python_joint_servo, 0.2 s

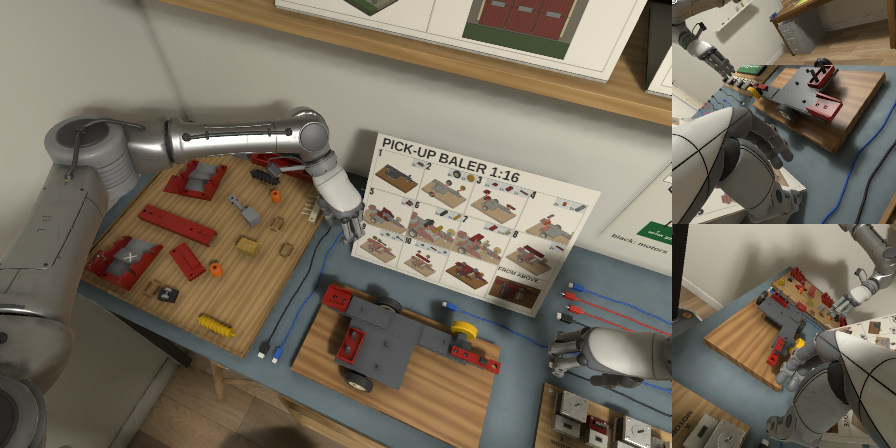R joints 53 55 -44 90 108 -81 -65, 633 -250 149, 0 1 -100, -23 97 1, 40, tips 14 23 134, 25 79 135, 6 79 135, -11 79 131. L joints 64 60 -68 88 119 -65 -69, 634 252 116, 0 0 -100, 17 99 0, 35, tips 14 -25 134, 26 -76 135, 7 -76 135, -11 -44 71. Torso joints 805. Base. Camera 274 -42 852, 42 35 -84, 61 -79 -2
right.servo_j([0.933, 0.961, -0.776, 1.566, 1.883, -1.419, -1.137])
right.gripper.move(0.040)
right.move_thumb(0.014, 0.023, 0.134)
right.move_index(0.025, 0.079, 0.135)
right.move_middle(0.006, 0.079, 0.135)
right.move_ring(-0.011, 0.079, 0.131)
left.servo_j([1.114, 1.051, -1.180, 1.542, 2.074, -1.137, -1.211])
left.gripper.move(0.035)
left.move_thumb(0.014, -0.025, 0.134)
left.move_index(0.026, -0.076, 0.135)
left.move_middle(0.007, -0.076, 0.135)
left.move_ring(-0.011, -0.044, 0.071)
torso.move(0.805)
base.move(0.000, 0.000, 0.000)

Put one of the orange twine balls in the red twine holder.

right.servo_j([0.932, 0.959, -0.777, 1.564, 1.881, -1.418, -1.139])
right.move_ring(-0.011, 0.080, 0.131)
left.servo_j([1.061, 1.132, -1.167, 1.516, 2.083, -1.064, -1.168])
left.move_thumb(0.015, -0.026, 0.134)
left.move_index(0.026, -0.075, 0.135)
left.move_ring(-0.011, -0.043, 0.070)
torso.move(0.806)
